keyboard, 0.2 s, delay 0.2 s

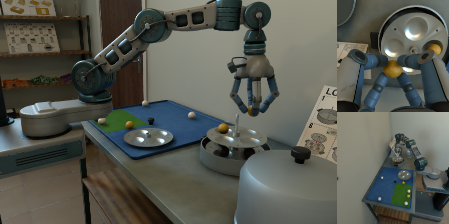R 256 226 791, 8 100 0, 14 -1 99, 32, tips 0 -25 157, 25 0 157, 0 25 157, -25 0 157. Base. Camera 1243, 0 29 96, 100 -1 0

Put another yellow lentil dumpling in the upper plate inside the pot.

> f16 s1 j1 x15
